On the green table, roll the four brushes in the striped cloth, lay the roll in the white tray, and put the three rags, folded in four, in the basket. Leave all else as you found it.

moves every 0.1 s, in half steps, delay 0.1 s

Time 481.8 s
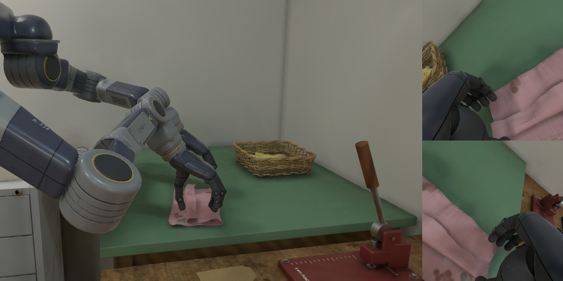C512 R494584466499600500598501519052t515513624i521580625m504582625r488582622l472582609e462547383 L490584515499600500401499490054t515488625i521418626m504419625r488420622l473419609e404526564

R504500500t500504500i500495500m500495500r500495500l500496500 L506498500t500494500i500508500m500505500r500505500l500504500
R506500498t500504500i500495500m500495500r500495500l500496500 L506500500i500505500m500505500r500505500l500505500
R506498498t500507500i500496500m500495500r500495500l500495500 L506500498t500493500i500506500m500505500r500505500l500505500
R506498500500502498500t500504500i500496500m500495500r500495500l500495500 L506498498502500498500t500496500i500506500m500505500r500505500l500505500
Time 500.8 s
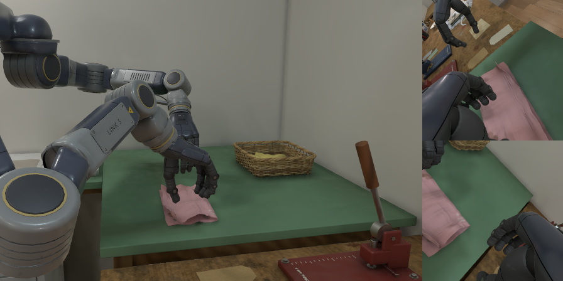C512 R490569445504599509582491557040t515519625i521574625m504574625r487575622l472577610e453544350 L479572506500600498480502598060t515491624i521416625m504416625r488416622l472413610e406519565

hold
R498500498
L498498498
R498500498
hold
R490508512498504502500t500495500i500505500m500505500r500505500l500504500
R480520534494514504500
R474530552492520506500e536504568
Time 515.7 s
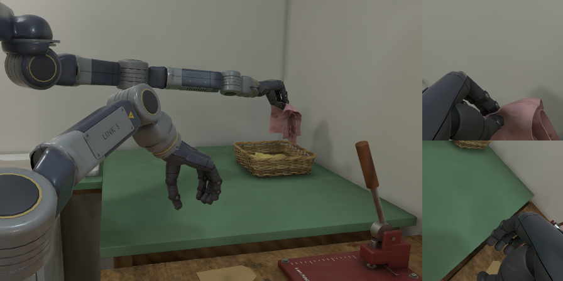C512 R491570439503600509579492561040t515519624i521574625m504574626r487575622l472577610e449542344 L562542592554575538438566457000t518459623i521446627m506451625r487453622l472451610e440516550

hold
hold
hold
L506534502502500496500
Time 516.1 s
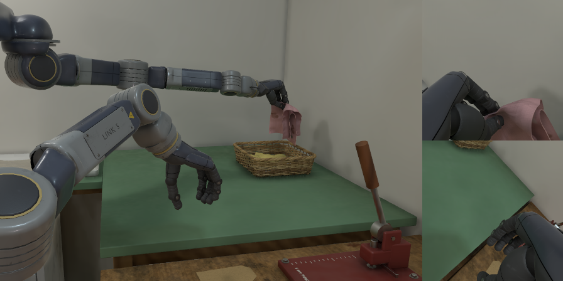C512 R491570439503600509579492561040t515519624i521574625m504574626r487575622l472577610e449542344 L562542592554575538438566457000t518459623i521446627m506451625r487453622l472451610e440516550

L514570504502500494500
L508574498498500502500
L496552492494500512500
L480538482488500518500
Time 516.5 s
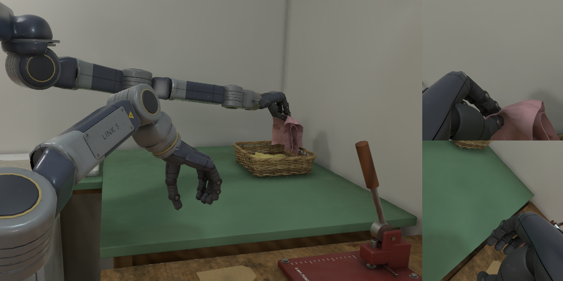C512 R491570439503600509579492561040t515519624i521574625m504574626r487575622l472577610e449542344 L565555593554576537438565457000t518459623i521446627m506451625r487453622l472451610e444523545

L468540474486500520500
L462542472486498522500e484490516
L464540472486498522500
L466536472486498522500
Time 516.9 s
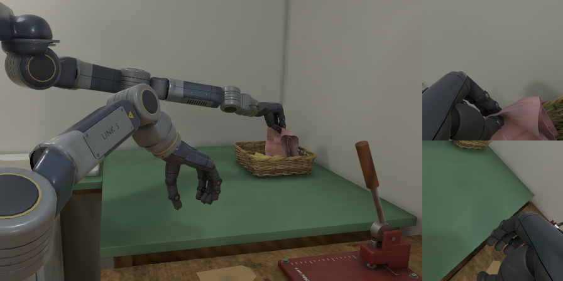C512 R491570439503599509579492561040t515519624i521574625m504574626r487575622l472577610e449542344 L559563588543585530430553451000t518459623i521446627m506451625r487453622l472451610e441522548

L466534474486498520500
L478520482490500512500
hold
L496498498500500502500
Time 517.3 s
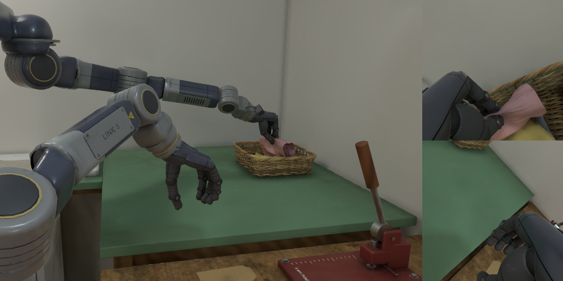C512 R491570439503600509579492561040t515519624i521574625m504574626r487575622l472577610e449542344 L553571583531593522425538446000t518459623i521446627m506451625r487453622l472451610e439521550

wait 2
L498496498
hold
L498496500
L496494500
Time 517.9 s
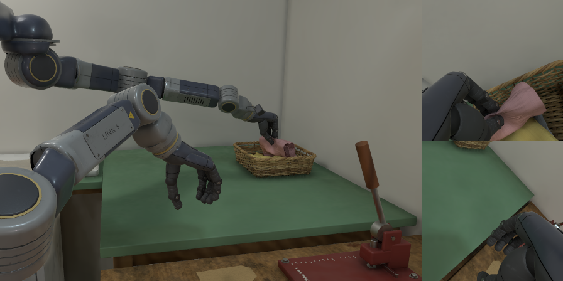C512 R491570439503600509579492561040t515519624i521574625m504574626r487575622l472577610e449542344 L553571583530593522425537446000t518459623i521446627m506451625r487453622l472451610e439521550

hold
hold
L498498498
hold
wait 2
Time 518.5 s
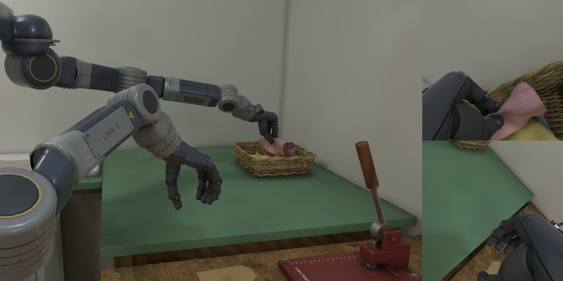C512 R491570439503600509579492561040t515519624i521574625m504574626r487575622l472577610e449542344 L552570583530593522425537446000t518459623i521446627m506451625r487453622l472451610e439521550

L502474506506500492500
L508450516512500484500
L510442520514500480500
L510442518512500482500e500486504
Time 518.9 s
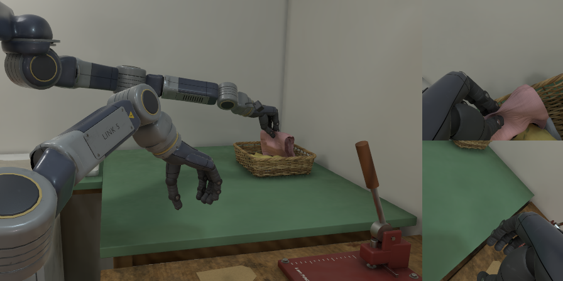C512 R491570439503600509579492561040t515519624i521574625m504574626r487575622l472577610e449542344 L554564586537589527428546448000t518459623i521446627m506451625r487453622l472451610e438520551

L510436520506498490500
L508430524500498498500
L506428526498498502500
L504434524498498504500
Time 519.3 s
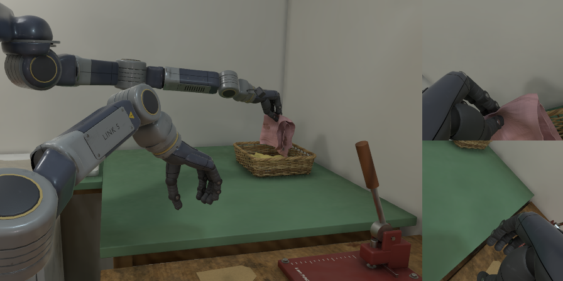C512 R491570439503600509579492561040t515519624i521574625m504574626r487575622l472577610e449543344 L557550592542586530431552449000t518459623i521446627m506451625r487453622l472451610e438515551

L502458512
L498484502
hold
hold
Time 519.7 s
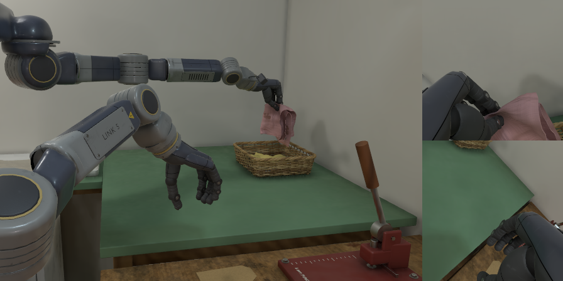C512 R491570439503600509579492561040t515519624i521574625m504574626r487575622l472577610e449543344 L557543594540587530430550448000t518459623i521446627m506451625r487453622l472451610e441511550

hold
hold
hold
L496500496
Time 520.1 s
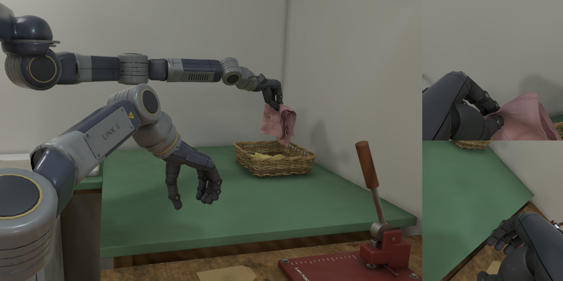C512 R491570439503600509579492561040t515519624i521574625m504574626r487575622l472577610e449543344 L557543594540587530430550448000t518459623i521446627m506451625r487453622l472451610e441511550

hold
L496498498
hold
hold
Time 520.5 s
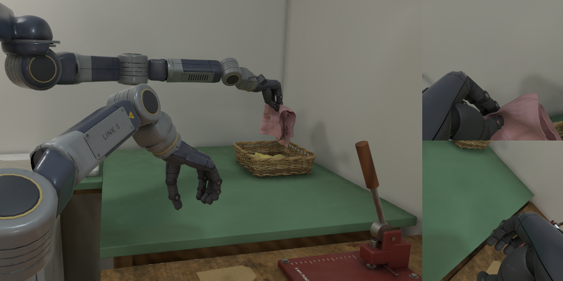C512 R491570439503600509579492561040t515519624i521574625m504574626r487575622l472577610e449543344 L557543594540587530430550448000t518459623i521446627m506451625r487453622l472451610e440511550

hold
hold
hold
hold
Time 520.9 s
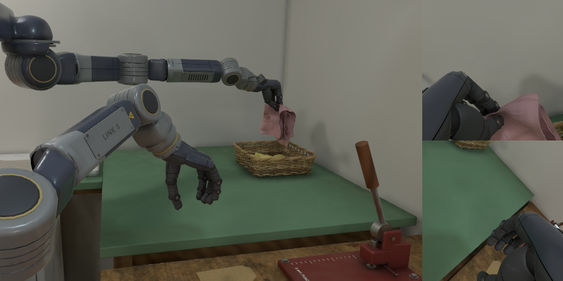C512 R491570439503600509579492561040t515519624i521574625m504574626r487575622l472577610e449543344 L557543594540587530430550448000t518459623i521446627m506451625r487453622l472451610e440511550

L500494518506500490500
L502492536514498480500
L500494544516498476500
L502496538516500478500
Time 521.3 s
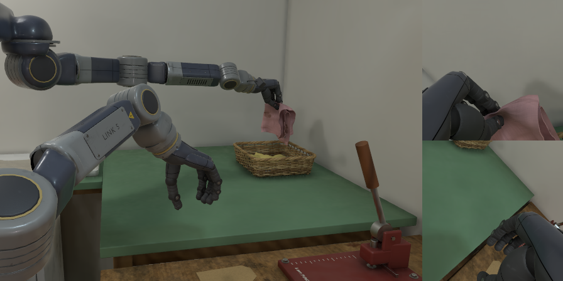C512 R491570439503600509579492561040t515519624i521574625m504574626r487575622l472577610e449543344 L558542600547580536436559452000t518459623i521446627m506451625r487453622l472451610e440513550

L508520524512500484500
L514546504508502490500e532542466
L514562482e528538466
L508560468498500502500e516530474
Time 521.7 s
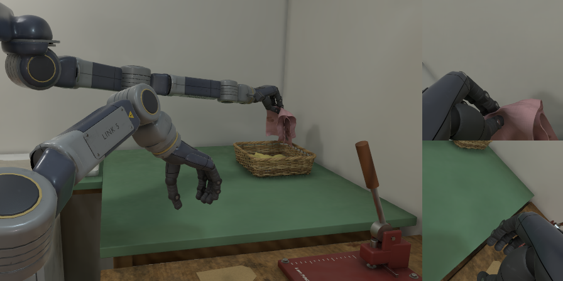C512 R491570439503600509579492561040t515519624i521574625m504574626r487575622l472577610e449542344 L561549604555572541442569457000t518459623i521446627m506451625r487453622l472451610e442520547

L494548458492498510500e496520496
L480538456488498516500
L474532462488500518500
L476528466488500518500
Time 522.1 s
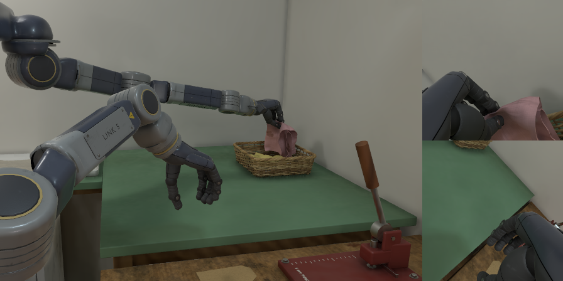C512 R491570439503600509579492561040t515519624i521574625m504574626r487575622l472577610e449542344 L559560596549579536437561452000t518459623i521446627m506451625r487453622l472451610e442525546

L478524468488500518500
L478522468486500518500
L472528460484500524500
L466536452482500526500
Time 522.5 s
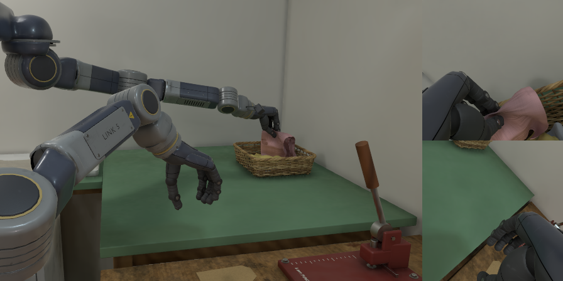C512 R491570439503600509579492561040t515519624i521574625m504574626r487575622l472577610e449542344 L554567589537588528430547447000t518459623i521446627m506451625r487453622l472451610e439523549

L476524464486502518500
L490508484
hold
hold
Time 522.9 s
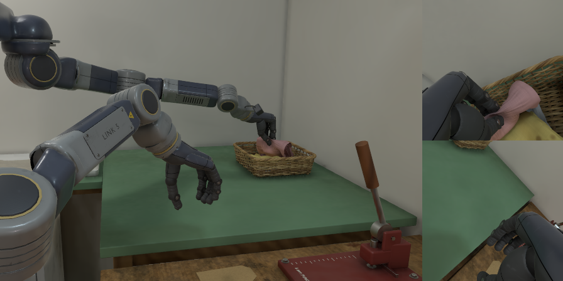C512 R491570439503600509579492561040t515519624i521574625m504574626r487575622l472577610e449542344 L551572583528594520425534444000t518459623i521446627m506451625r487453622l472451610e438523550

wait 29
L488508484496500508500
L478518472490500514500e506494500
L476520466488500516500
L476520468488500518500
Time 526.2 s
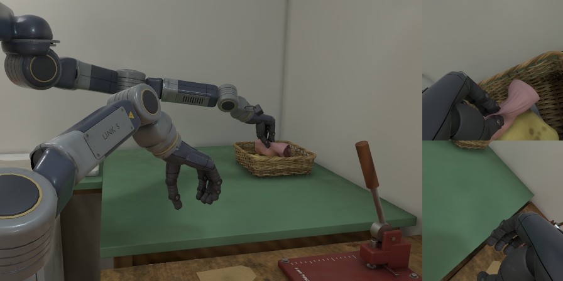C512 R491570439503600509579492561040t515519624i521574625m504574626r487575622l472577610e449542344 L548574579522596516423527442000t518459623i521446627m506451625r487453622l472451610e437522551

L476522466488500516500
L476524468490500514500
L484516482494500510500
hold
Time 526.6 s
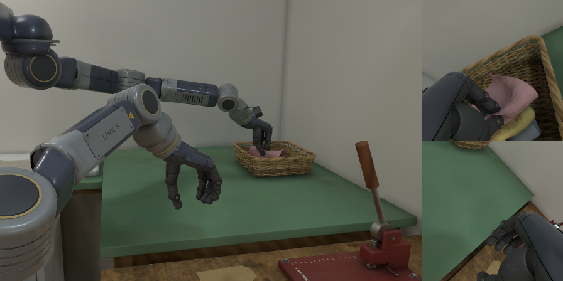C512 R491570439503600509579492561040t515519624i521574625m504574626r487575622l472577610e449542344 L543579572511599509421514441000t518459623i521446627m506451625r487453622l472451610e437523551

L498496498
hold
hold
Lt502467482
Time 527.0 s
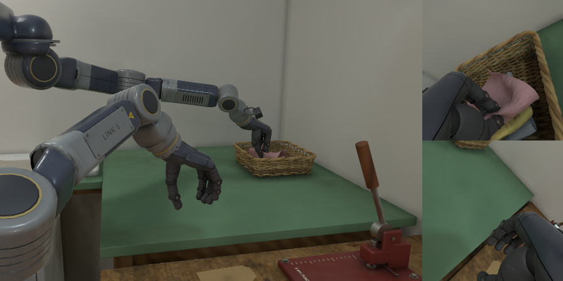C512 R491570439503600509579492561040t515519624i521574625m504574626r487575622l472577610e449542344 L543580572510599508420512441000t518459623i521446627m506451625r487453622l472451610e438523550

Lt501477489i498518492m499504496r500496500l500496500
Lt498496498i500502498m499492499r500490500l499489500
Lt498511501i501489500m498488500r500484501l500484500
Lt498515502i502489499r500489500
Lt497516502i502489498m499488501r500491500
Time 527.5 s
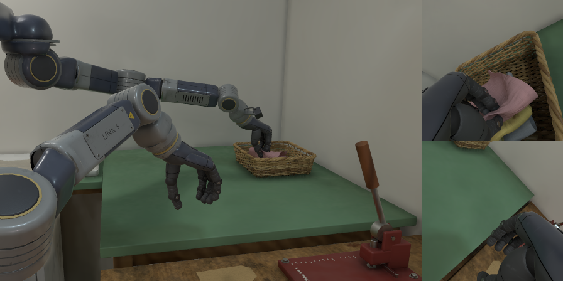C512 R491570439503600509579492561040t515519624i521574625m504574626r487575622l472577610e449542344 L543580572510599508420512441006t516462623i521441626m504442625r487441622l472438610e438523550

Lt499507501i501496499m500493500l501496500
Lt500501500m500496500
L498494498i499501500r500498500
L498480498t500499500i499501500r500499500
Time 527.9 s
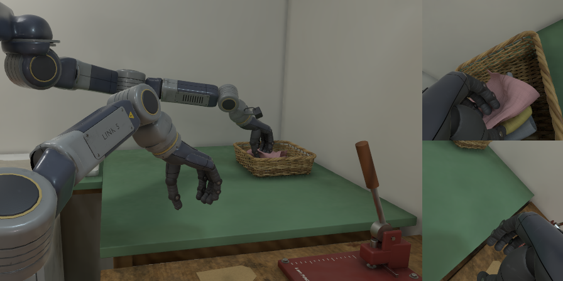C512 R491570439503600509579492561040t515519624i521574625m504574626r487575622l472577610e449542344 L543580572510599508420512441024t515473624i522434625m504434625r487435622l473433610e438523550

L496464502
L488448514498508502500t500496499i500501500r500504500l500504500
L482440528498514502500t501489498i500504499m500502500
L472444540498518502500t500498500i500501500m500501500r500504500
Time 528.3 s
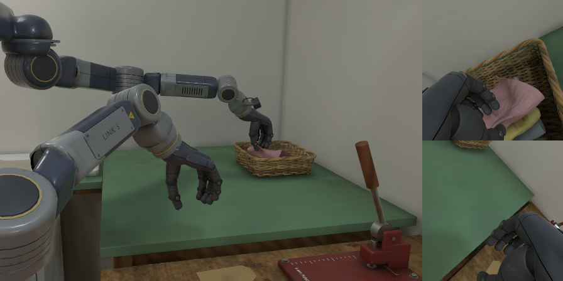C512 R491570439503600509579492561040t515519624i521574625m504574626r487575622l472577610e449542344 L542571574509599506418511444021t515470624i521435625m504434625r487436622l473434610e436521552

L464452546498518504500t500495499i500503499m500502499r500502500l500502500e474482520
L460456548498518504500t499506502i500498501m500499501r500496500l500496500e474480520
L462458544498518504500m500499501
L476474528498512502500
